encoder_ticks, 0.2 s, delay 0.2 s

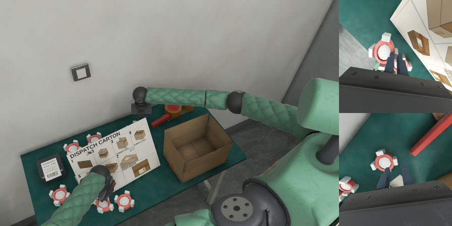R joints 58 11 -71 61 57 -84 78, 909 35 102, 0 0 -100, -53 -85 0, 29. L joints 67 67 -102 110 67 -62 85, 609 424 94, 0 0 -100, 58 -81 0, 9. Torso joints 910. Base. Camera 5 567 1375, 51 -41 -75, -59 -81 5
2710,2168,1239,2738,2692,1094,2940,29,2806,2813,883,3299,2814,1346,3016,9,910,0,0,2048

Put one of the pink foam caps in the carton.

2710,2167,1239,2737,2692,1094,2939,29,2864,2759,885,3382,2821,1264,2922,7,910,0,0,2048
